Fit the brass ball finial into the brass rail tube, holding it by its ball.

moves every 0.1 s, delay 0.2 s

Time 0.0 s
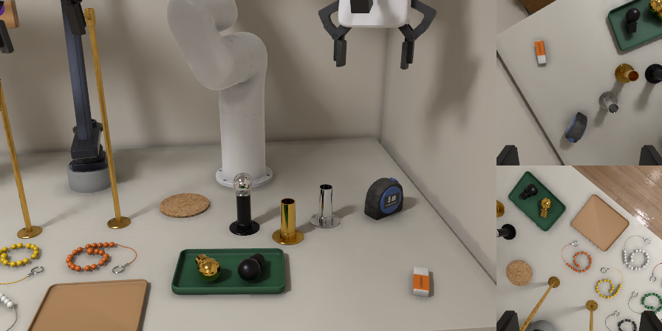C522 R432525422515599499425510434089e335476481 L545542448497599487409502541089e468481529

hold
L499501499500501500500
L497502498500503501500
L494505496500506502500
L491508494500509503496
L487512491500513505500
L483515489501516506493
L481517487501519507500
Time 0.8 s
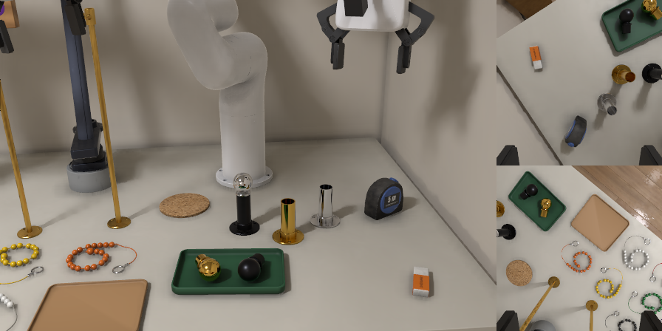C522 R432525422515599499425510434089e335476481 L542544446493599487413500549089e471480529

L480516485500520506500
L480517485500520507500
L479516484500520507496
L479516484500520507500
L479516483500520507496
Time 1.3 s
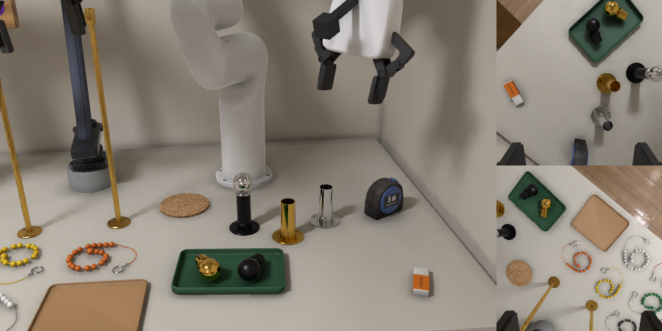C522 R432525422515599499425510434089e335476481 L533552440479597493433491574081e479477525

L480516483500520507500
L480516484501520507500
L480515483500520507500
L479516484500520507496
L480516484500520507500
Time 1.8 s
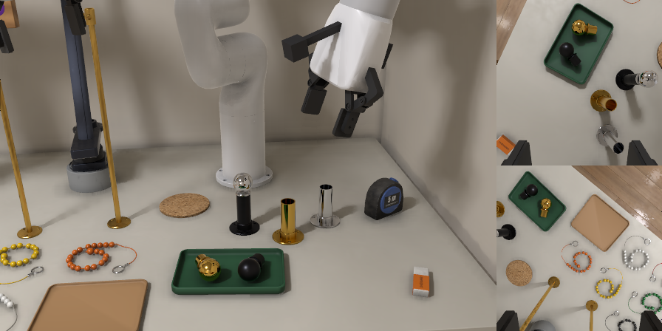C522 R432525422515599499425510434089e335476481 L524560432467594502462485591075e489476517

L479516484501520506497
L480516484500519506500
L480516484500519507497
L480517485500520507500
L480517486501520507500
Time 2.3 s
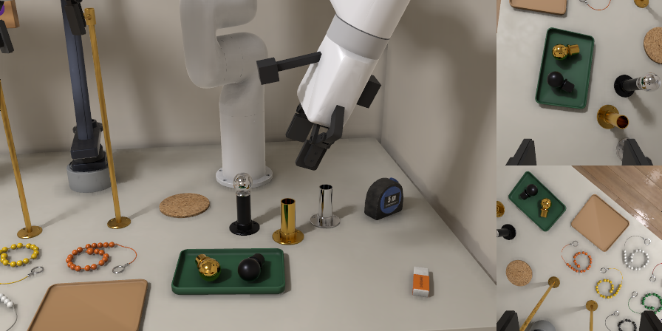C522 R432525422515599499425510434089e335476481 L515566425460591513492482598069e497476508

L481516486500520506500
L481517487500520507495
L481517487500520507500
L481518489501520507496
L481518490501520506500
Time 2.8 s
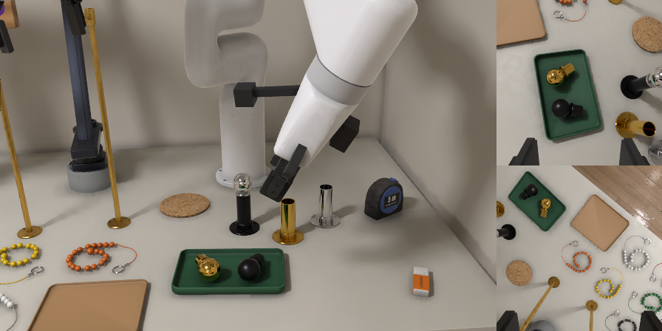C522 R432525422515599499425510434089e335476481 L505575417457585529530484594061e506481492

L482518491501520506500e514516474
L482519491500519507500
L484519492500519507496
L483520494500520507500
L481520496500520506497
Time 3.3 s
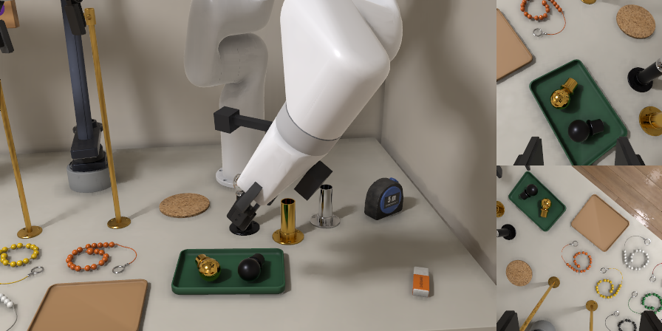C522 R432525422515599499425510434089e335476481 L497584412460581543560488579058e513489480

L483521497501520506500
L483521499501519506500
L485520499500518506500
L488517500500515505500
L491513500500512504500
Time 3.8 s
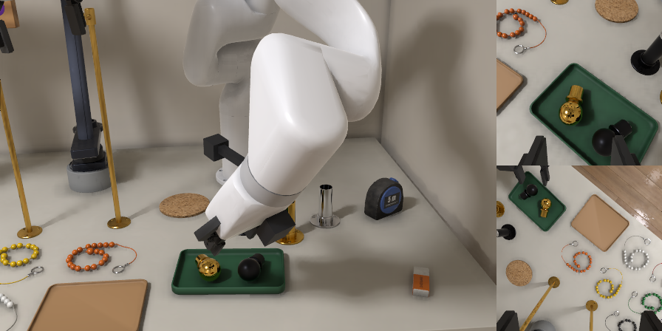C522 R432525422515599499425510434089e335476481 L488594410467576556584495555053e514498469

L494508500500508503497
L498505500500504501497
L499502500500502500497
hold
L500500500
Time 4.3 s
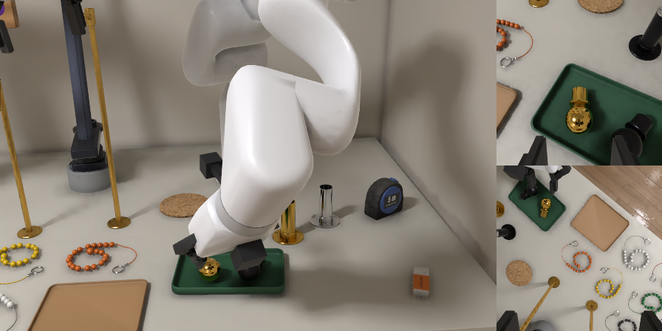C522 R432525422515599499425510434089e335476481 L485598410472575561591500542050e514502465

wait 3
L499503502
L498507506500500500495
L496512511
L495516514500501500500
L494518514
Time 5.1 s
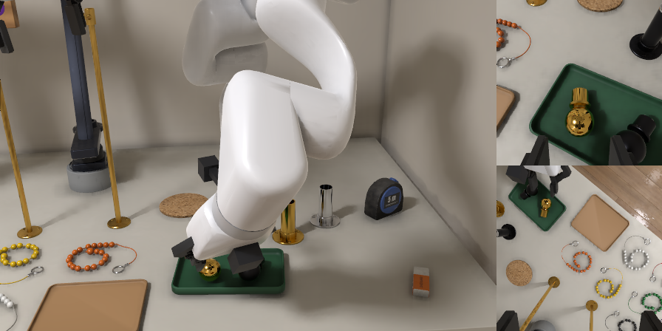C522 R432525422515599499425510434089e335476481 L484601412473575561591500541050e514501465

L494518514
L495515512
L496513511
L497510508
L498507506
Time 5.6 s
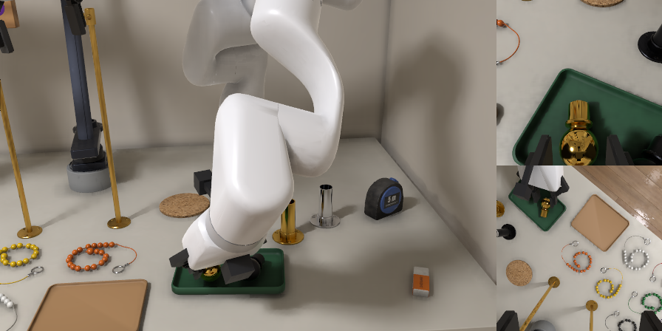C522 R432525422515599499425510434089e335476481 L482609418473575561592500540045e514501466

hold
hold
hold
L500500500500500500460
L500500500500500500460
L500500500500500500460
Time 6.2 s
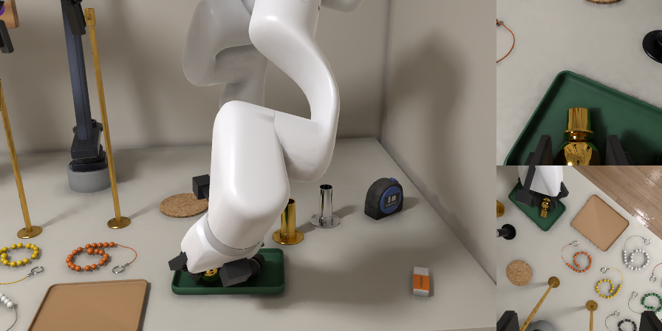C522 R432525422515599499425510434089e335476481 L481610420473575561592500540045e514501466

hold
L500500500500500500462
hold
hold
hold
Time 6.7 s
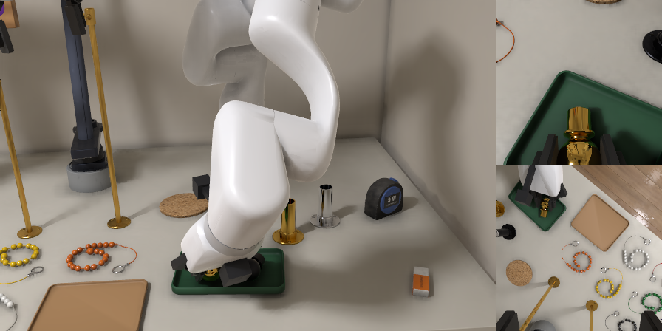C522 R432525422515599499425510434089e335476481 L481610420473575561592500540034e514501466

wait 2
L500497500
L500493500
L500486501499499499500
L501480501497497497500
L502475503496495494500
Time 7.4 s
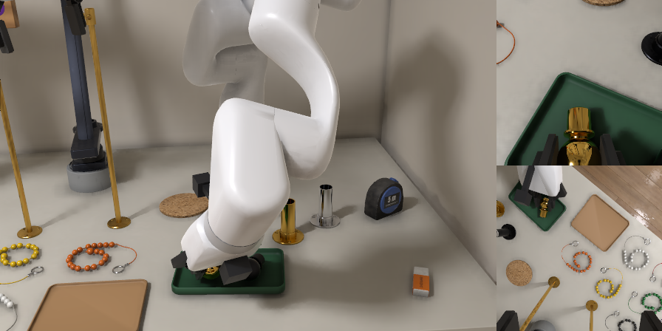C522 R432525422515599499425510434089e335476481 L481609420473575561591500540034e514500467

L504472503494493491500
L506472506493491488500
L507473507491489487500
L508477509491489486500
L510479510491489486500
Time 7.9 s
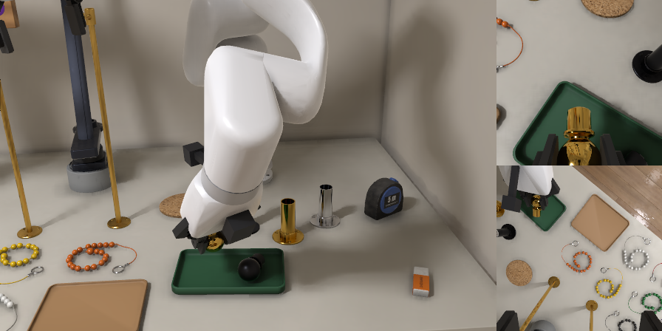C522 R432525422515599499425510434089e335476481 L483596422479584550585490552034e507487481

L510480510491489485500
L511481510490488485500
L511483511490488485500
L513485513490489486500
L513486513491489486500
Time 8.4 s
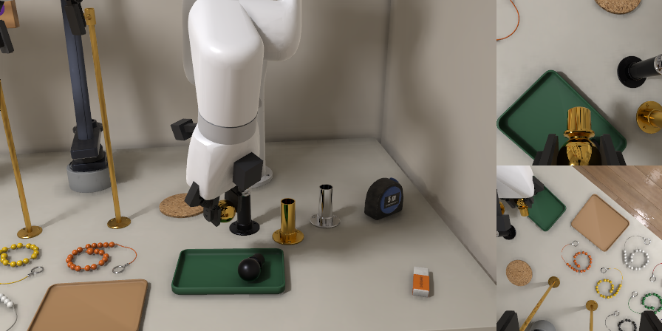C522 R432525422515599499425510434089e335476481 L488587427493594533569481569034e495478501

L514488514491489485500
L514490514491488485500
L514492515491489485500
L515492514490489485500
L514494514490489486500
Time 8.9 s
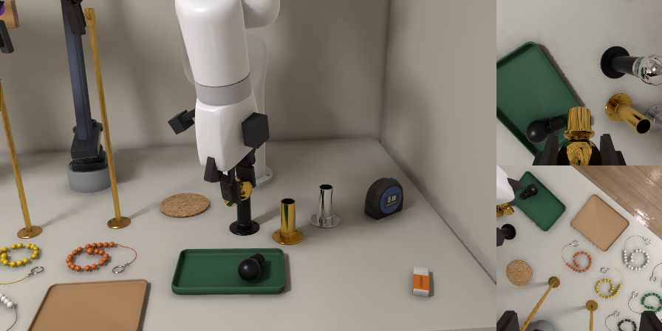C522 R432525422515599499425510434089e335476481 L494582434512597519549477584034e484476519

L516496515490488486500
L516498516491488485500
L516500516491489485500
L515501515491489485500
L516502515490489485500
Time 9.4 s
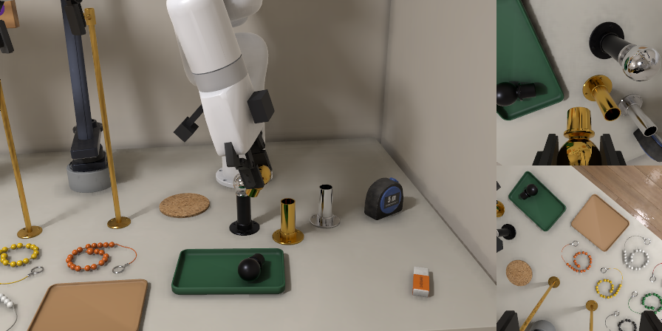C522 R432525422515599499425510434089e335476481 L501581441531595510529481594034e476479531

L515504515490488485500
L515506515490489486500
L514507513491489486500
L513507512492491487500
L510506510494492489500
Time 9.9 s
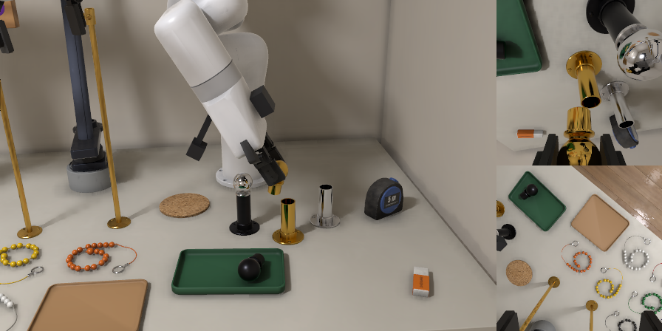C522 R432525422515599499425510434089e335476481 L509583448553584503506493600034e466485542

L507504507495494493500
L504502504497496496500
hold
hold
hold
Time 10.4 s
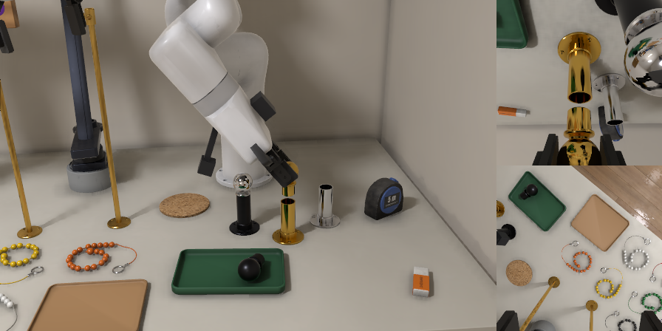C522 R432525422515599499425510434089e335476481 L512586452563578503496500600034e462487543

L499501500
L499503500
L499505500500500499500e496500497
L499506500
L499505500
L500505501
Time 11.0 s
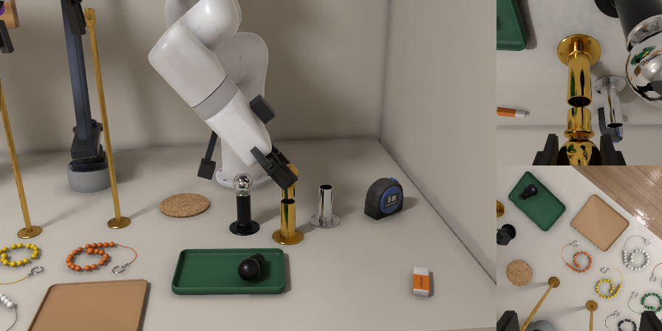C522 R432525422515599499425510434089e335476481 L512587451563577503496500600034e461487541

L500504500
L500503500
L500503500
L500503500
L500505500
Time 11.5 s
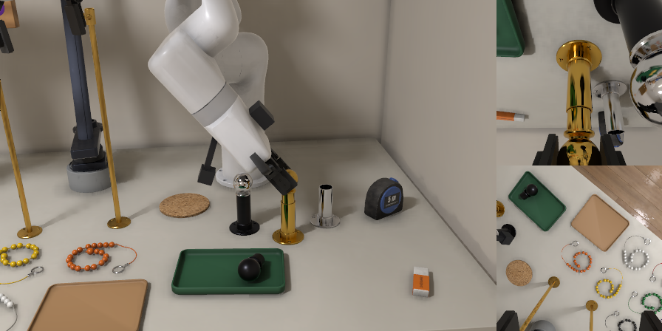C522 R432525422515599499425510434089e335476481 L512589452563577503496500600034e461487540

L500505500
L500505500
L500506500
L500506500
L500506500
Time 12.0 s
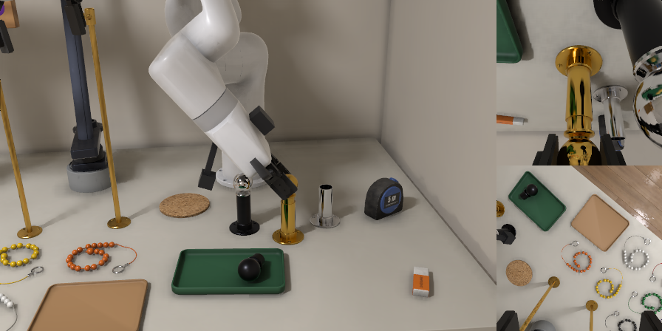C522 R432525422515599499425510434089e335476481 L512592452563578503496500600034e461486537

L500505500
L500505500
L500503500
hold
hold
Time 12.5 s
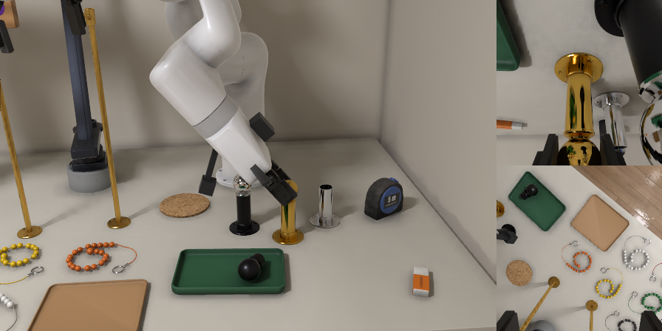C522 R432525422515599499425510434089e335476481 L512594452563577503496500600034e461485535

L500499500
hold
hold
hold
L500500500500500500524
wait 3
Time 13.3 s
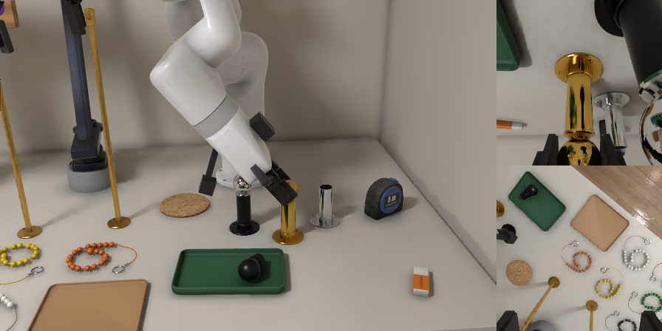C522 R432525422515599499425510434089e335476481 L512594452563578503496500600036e461485535

hold
hold
L499499500
L496496500
L491488499
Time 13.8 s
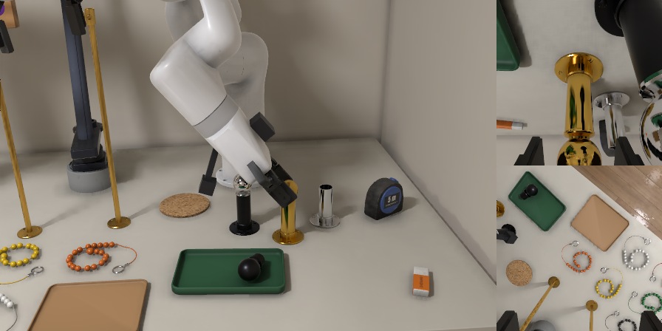C522 R432525422515599499425510434089e335476481 L512594452563578503496500600058e461485535

L486476499
L483464499
L482456500
L484456500e502512528
L489465500e500510518
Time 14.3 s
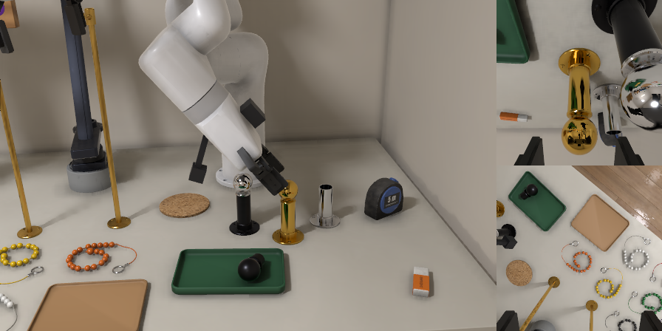C522 R432525422515599499425510434089e335476481 L506584451563578502497500600058e463488546

L493477500
L498489500
L499496500
hold
hold
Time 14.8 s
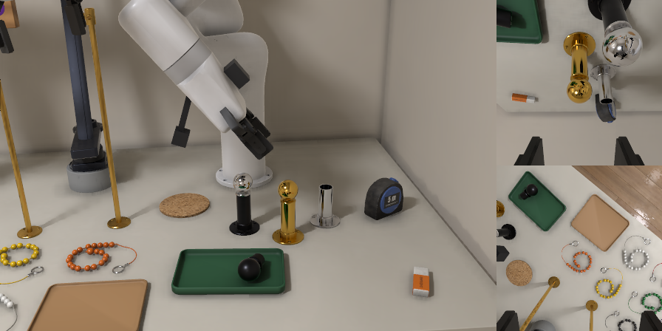C522 R432525422515599499425510434089e335476481 L502572451563578502496500600058e463491552

hold
hold
hold
hold
hold
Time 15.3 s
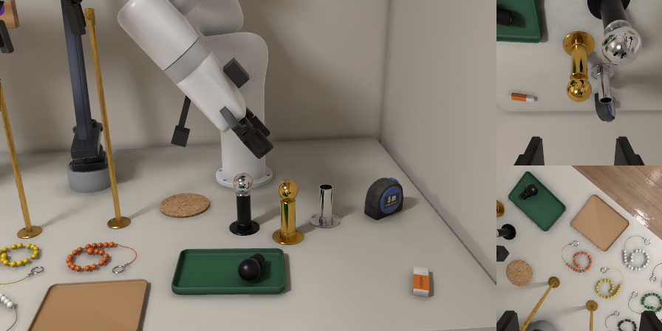C522 R432525422515599499425510434089e335476481 L502572451563578503496500600058e463491551

hold
hold
hold
hold
hold
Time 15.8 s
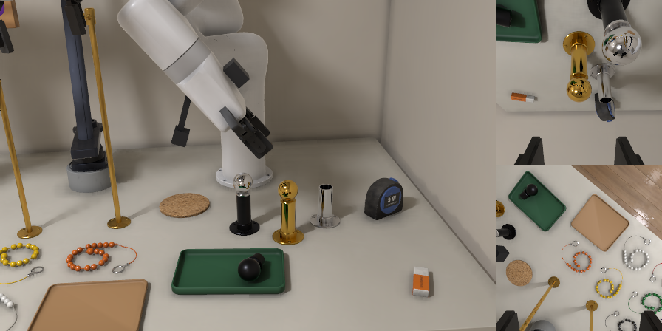C522 R432525422515599499425510434089e335476481 L502572451563578503496500600058e463491551

done
